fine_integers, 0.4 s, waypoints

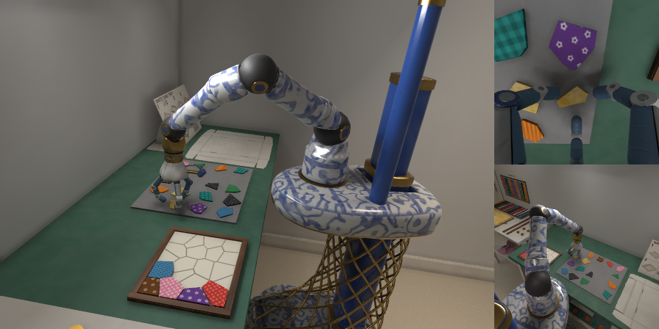R 542 -10 27, -1 2 -100, 67 74 1, 54, tips 0 -35 136, 30 17 137, -30 17 136. Base. Camera 458 964 594, -13 -91 -40, -99 11 9
54241,-957,2696,-11271,-29161,-218,5396,0,-3498,13648,3043,1728,13669,-3033,1741,13623,0,0,0

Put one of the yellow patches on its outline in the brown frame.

53960,-836,1055,-11015,-29256,-214,4077,0,-3096,13234,2315,1331,13318,-2292,1297,13267,56,42,0
